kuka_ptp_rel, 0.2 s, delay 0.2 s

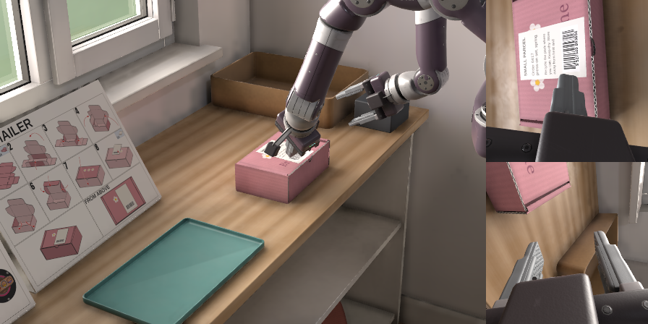R joints -20 24 65 95 24 -64 -88, 479 -124 151, 86 -7 -50, 50 -3 87, 60. L joints -1 45 38 76 -81 -32 -27, 542 59 107, 36 -54 -77, -79 27 -55, 0. Torso joints 761. Base. Camera -131 1570 877, 42 -80 -44, -89 -46 -2

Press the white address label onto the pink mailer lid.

R: PTP_REL {A1 -0.01, A2 -0.05, A3 0.01, A4 0.05, A5 0.01, A6 -0.01, A7 0.00}
L: PTP_REL {A1 4.17, A2 -5.22, A3 -0.34, A4 5.46, A5 -4.30, A6 -1.44, A7 0.47}
L: GRIP(40.0)
